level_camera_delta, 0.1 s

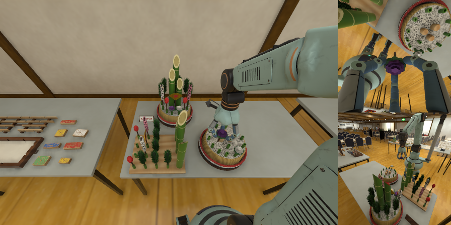R 231 471 310, 8 99 -15, 99 -6 13, 42, tips 0 -29 146, 26 15 146, -24 14 146. Base. Camera 817, 0 73 68, 100 0 0

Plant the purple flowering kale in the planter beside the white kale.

R542537504500503499486t500508497i490494496m509495497
